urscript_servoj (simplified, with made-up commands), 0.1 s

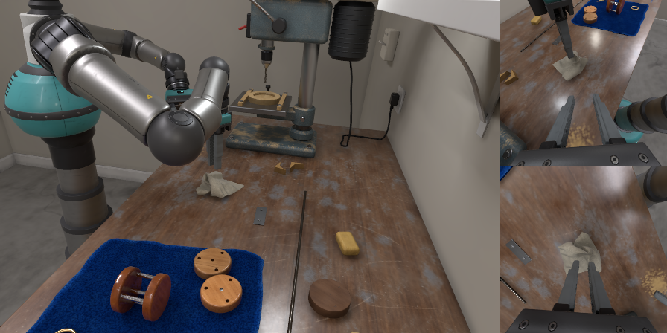R joints 36 65 -39 131 75 -102 46, 296 -232 76, 0 2 -100, -14 99 2, 17. L joints 76 38 -93 120 -89 47 -24, 292 -76 94, -13 -65 -75, -98 18 1, 35. Torso joints 310. Camera -61 -915 466, 50 73 -46, 84 -55 4
right: servoj([0.6366, 1.1288, -0.6889, 2.2782, 1.3073, -1.7821, 0.8113])
right: rq_move(201)
left: servoj([1.3304, 0.6555, -1.6182, 2.0887, -1.5480, 0.8231, -0.4229])
left: rq_move(143)
set_torso([0.310])

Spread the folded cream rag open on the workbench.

right: servoj([0.6636, 1.1489, -0.6849, 2.2136, 1.3546, -1.7603, 0.4673])
right: rq_move(192)
left: servoj([1.2886, 0.6956, -1.6009, 2.0913, -1.5105, 0.7793, -0.4999])
